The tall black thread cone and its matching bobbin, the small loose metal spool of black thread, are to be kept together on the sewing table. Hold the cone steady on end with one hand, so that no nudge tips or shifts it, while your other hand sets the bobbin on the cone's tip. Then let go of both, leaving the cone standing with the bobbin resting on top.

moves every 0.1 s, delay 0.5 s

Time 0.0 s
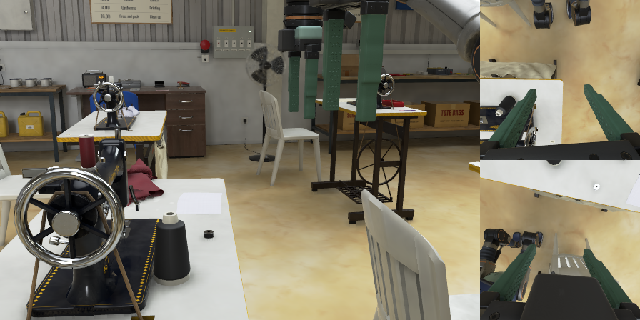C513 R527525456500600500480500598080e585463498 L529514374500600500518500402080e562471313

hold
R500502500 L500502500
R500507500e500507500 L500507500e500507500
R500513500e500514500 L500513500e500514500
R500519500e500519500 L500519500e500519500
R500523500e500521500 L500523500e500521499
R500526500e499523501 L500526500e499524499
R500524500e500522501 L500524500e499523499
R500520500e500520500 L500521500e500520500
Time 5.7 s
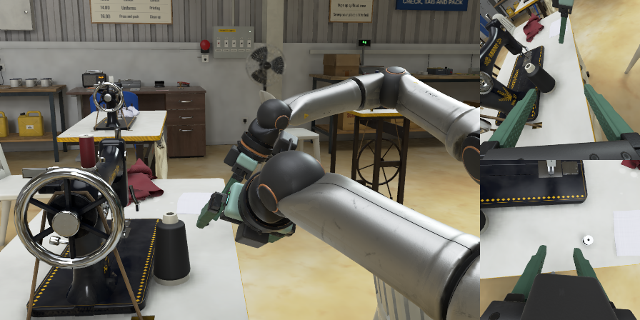C513 R487580480450587503507500600045e582517504 L496562412471551581594532513080e557540307

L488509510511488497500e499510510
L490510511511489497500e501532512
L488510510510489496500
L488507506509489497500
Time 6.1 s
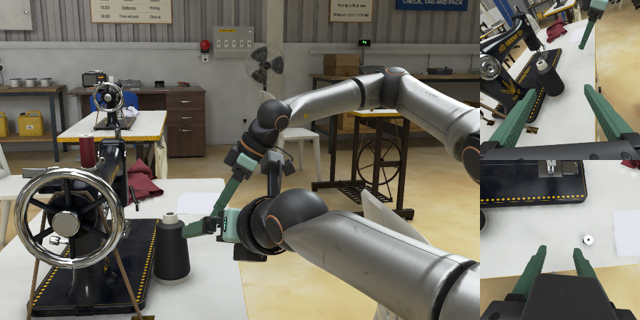C513 R487580480450587503507500600045e582517504 L490566417457539581590522537080e557542309

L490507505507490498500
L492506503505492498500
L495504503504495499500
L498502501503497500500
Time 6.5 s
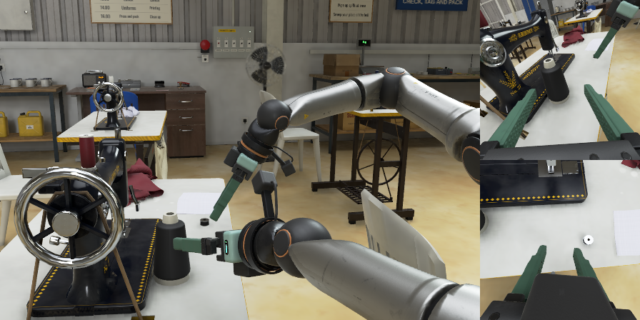C513 R487581480450587503507500600045e582517504 L485570422445529578583510555080e557548313

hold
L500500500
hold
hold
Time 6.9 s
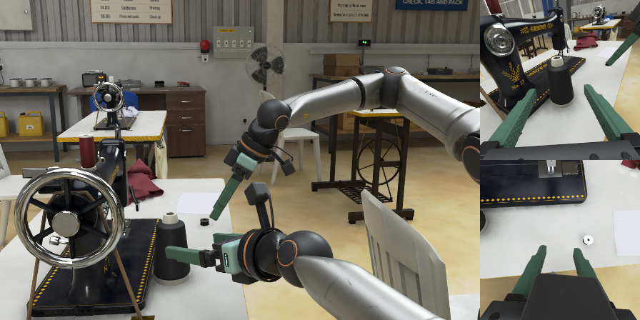C513 R487580480450587503507500600045e582517504 L481572424436524573575501566080e559563320

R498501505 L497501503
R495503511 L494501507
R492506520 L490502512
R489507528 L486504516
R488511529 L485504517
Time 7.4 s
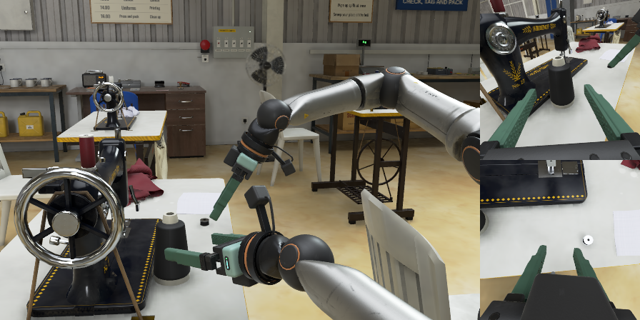C513 R487580480450587503507500600045e582517504 L481573424435522573574500567080e561566322

R489514524 L486503516
R492515516 L488503514
R495514508 L491502511
R498511503 L494502508500500499500
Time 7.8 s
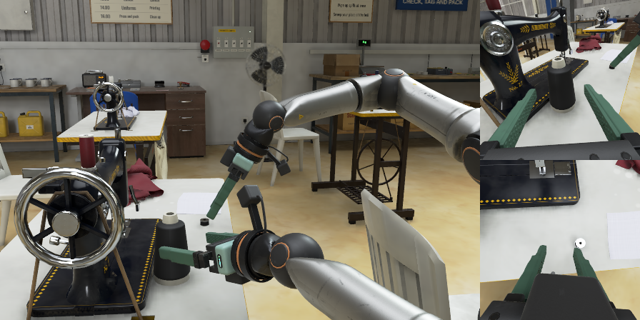C513 R484582487450587503507500600045e581518504 L478574428435522573574500567080e560564326

R499509502 L494501507e499476517
R499506501 L494499503500500500500e500479513
Le500490506
L499500499500500500500
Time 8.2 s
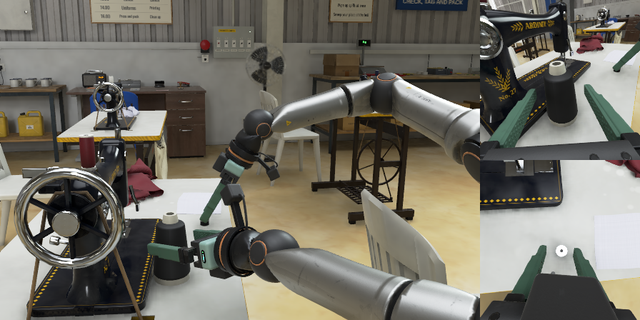C513 R480588495450587503507500600045e579520504 L472575435435522573574500567080e559557337

R500500500500500500474 L500500500499500500467
hold
L501501500500500500500
hold
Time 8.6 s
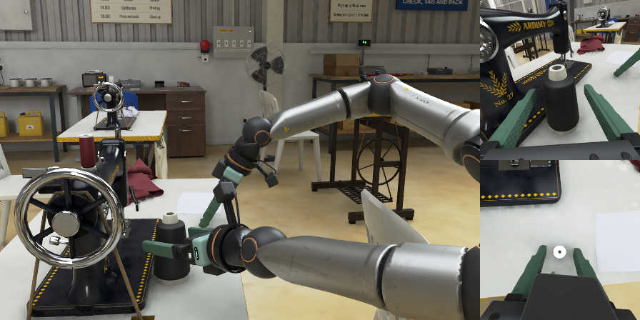C513 R479591496450587503507500600045e577521503 L470575437435522573575500567080e558549343

hold
R500500500500500500497
hold
hold
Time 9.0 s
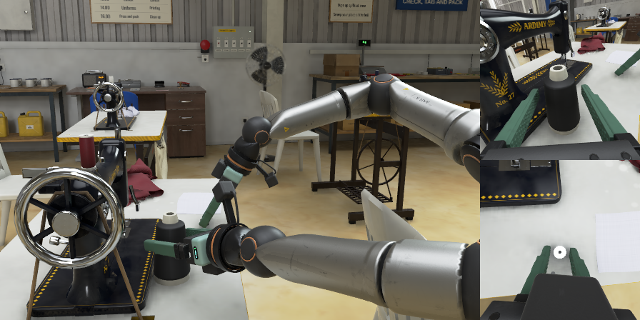C513 R479591496450587503507500600032e577521503 L470575437435523572574500567071e558548344

R500492499500500500496 L500499500500500500494
R500483497500501500508
R498473490
R497468481
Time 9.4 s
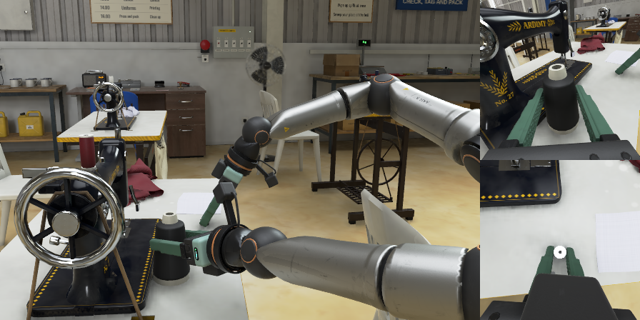C513 R479591496450587503507500600020e577521503 L470576437435523573575500567051e558549343

R495468469
R493471460
R493474456
R493474454
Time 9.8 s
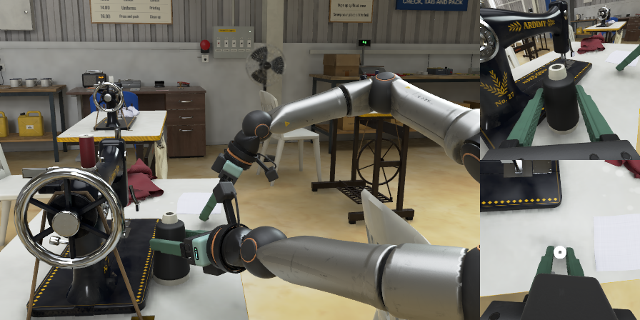C513 R479587495450587504508500600020e578520503 L470575437435523573574500567051e558549343

R493475454 L500500500
R493475453499499500500
R493475454
R493477454
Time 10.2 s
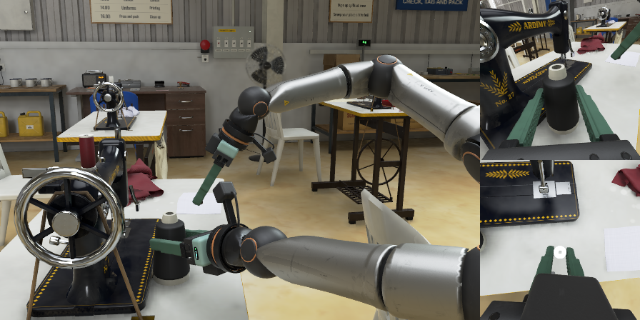C513 R477573481450587504508500600020e575511498 L470575437435523573574500567051e558549343

R493483455e484491477
R493491458e482502483
R494500465e483507488
R495505471e485507490
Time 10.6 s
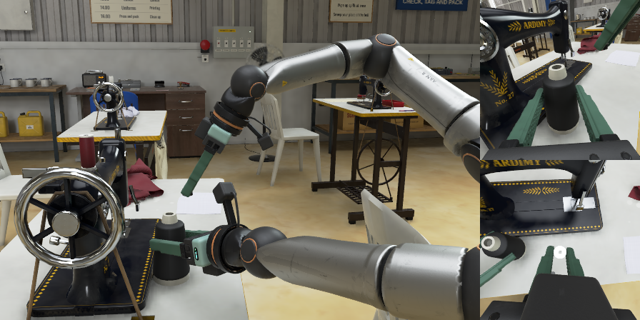C513 R474564464450587504507500600020e569500488 L470576437435523573574500567051e558549343

R497506480e489506492
R498505487e493505495
R499503493e496503498
hold
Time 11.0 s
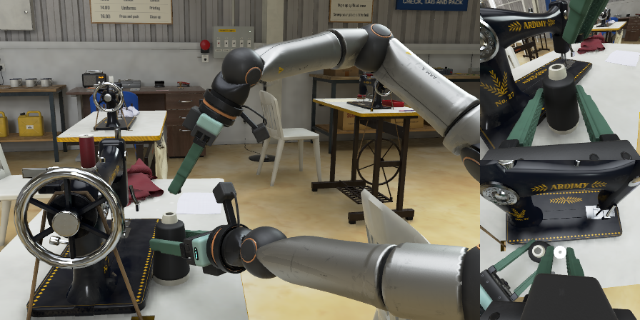C513 R472556444451587504507500600020e562496478 L470575437435523572574500567051e558549343

hold
hold
R501503500
R502507499
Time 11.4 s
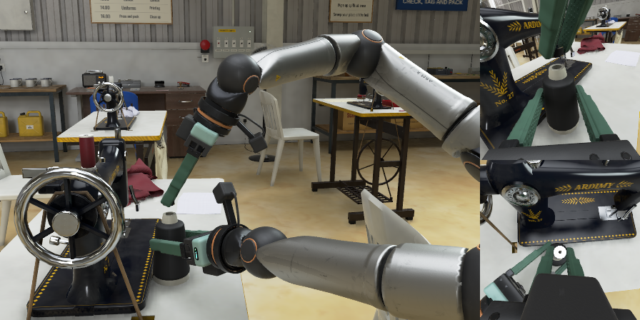C513 R470559434450587503507500600020e557499474 L470575437435523573574500567051e558549343

R502507499
R501505499
R500504500
R500503500
R500502500
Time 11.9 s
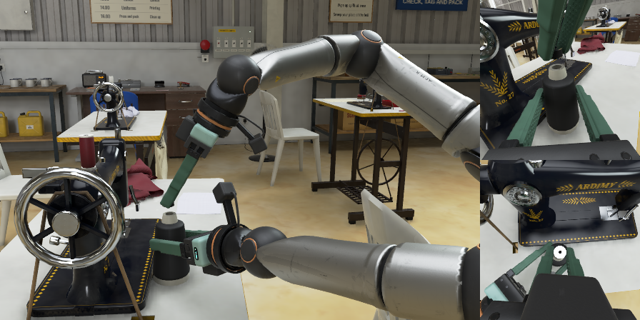C513 R470559434450587503507500600020e556499474 L470575437435523573574500567051e558549343

hold
hold
hold
R500500500500500500525
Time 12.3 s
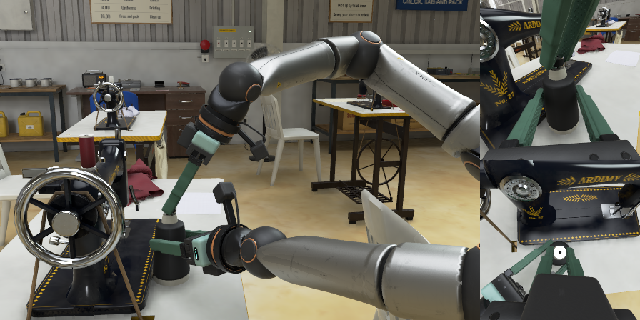C513 R471562434450587503507500600020e556500475 L470575437435523573574500567051e558549343

hold
hold
hold
hold
hold
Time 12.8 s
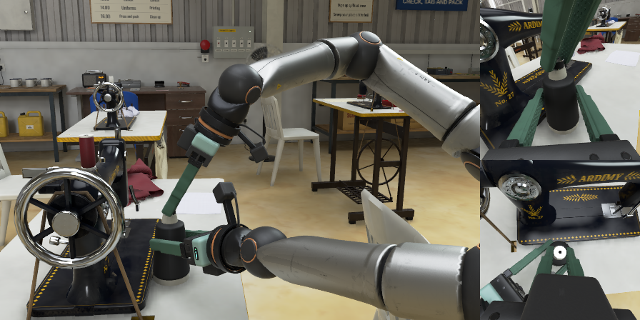C513 R470562434450587503507500600020e556500475 L470575437435523573574500567051e558549343

R501496500
R503491500
R505484499
R507478499
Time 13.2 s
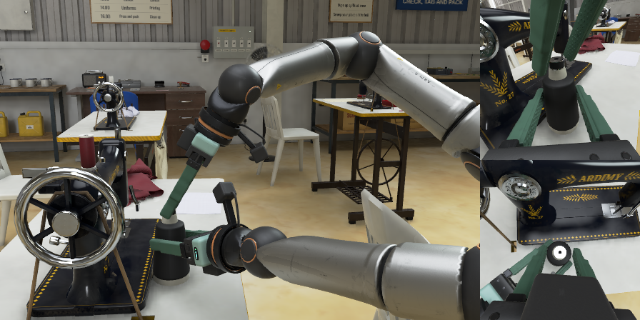C513 R470562434450587503507500600045e556500475 L470575437435523573574500567051e558549343

R510471499 L500500500500500500529
R511464499
R512462499
R511464499
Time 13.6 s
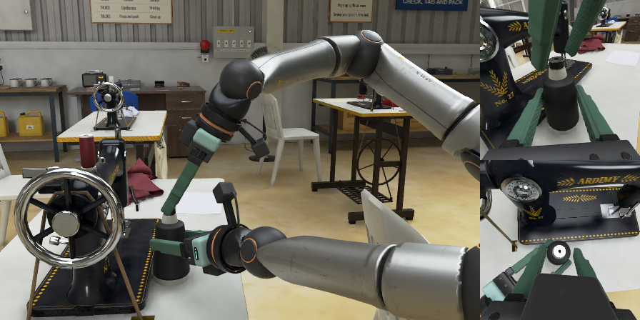C513 R471560434450587503507500600045e557499475 L470575437435523573574500567051e558549343

R510468499e507493499 L505503501500501499500
R508473499 L509501497
R506480500 L510497488500500500500e502535475
R505486499e501498500 L512493480500499501500
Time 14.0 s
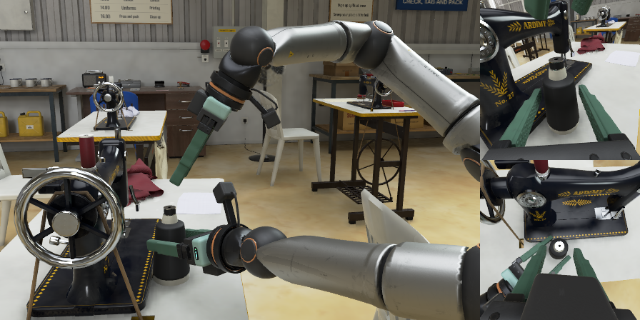C513 R476546433450587503507500600045e561495475 L470575437435523573574500567067e558549343

R503491499e499502501 L517491476
L523490473
L526491471
L526491473
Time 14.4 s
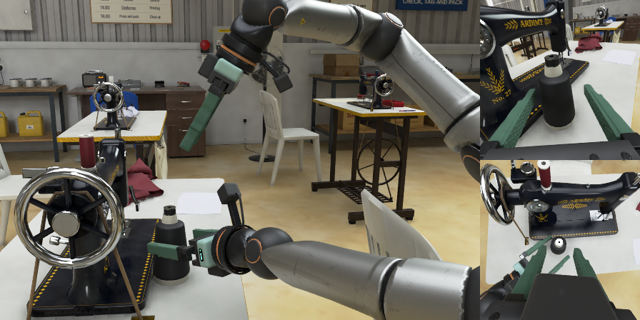C513 R480533433450587503507500600045e564491475 L472576436436523573575499566080e558552340

L523493477
L519494481
L515496486
L511497491
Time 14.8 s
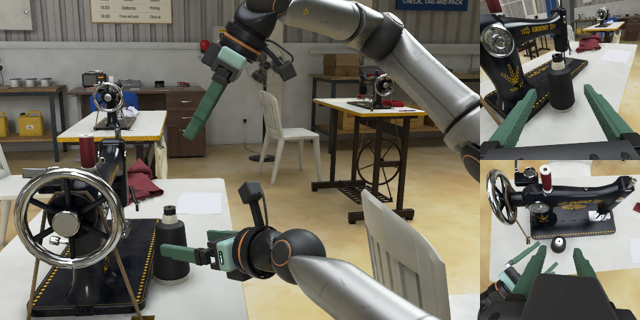C513 R481530433450587503507500600045e565491475 L481572425435523572574500567080e560565325

L506499495500500500500
L503500498
hold
hold
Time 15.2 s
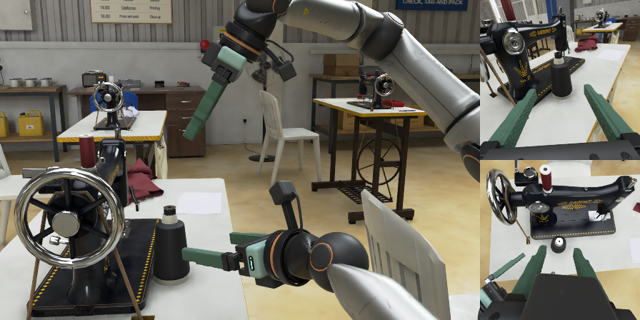C513 R481530433450587503507500600045e565491475 L489569415435523572574500567080e564571312

hold
hold
hold
hold
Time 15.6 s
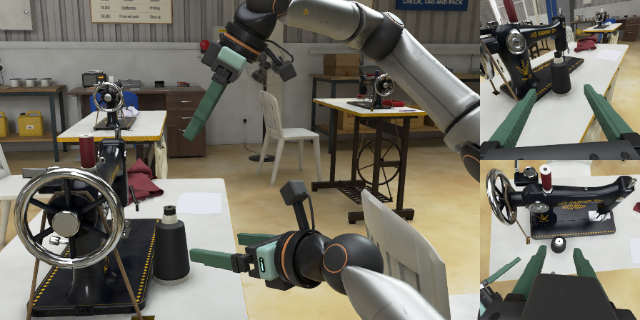C513 R481530433450587503507500600045e565491475 L492568412435522572574500567080e565572309

hold
hold
hold
hold
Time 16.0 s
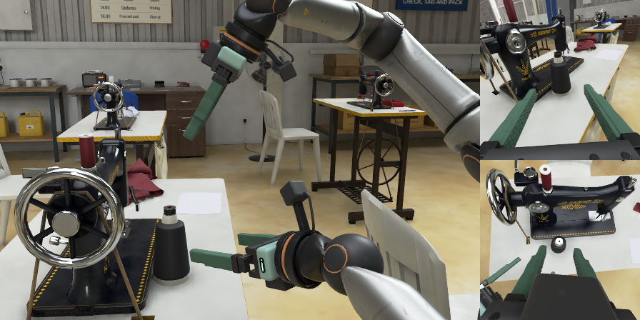C513 R481530433450587503507500600045e565491475 L492568413435523572574500567080e565572308

hold
hold
hold
hold
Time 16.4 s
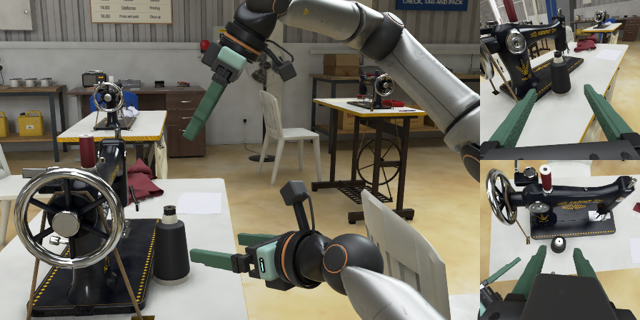C513 R481530433450587503507500600045e565491475 L492568413435523572574500567080e565572308

done
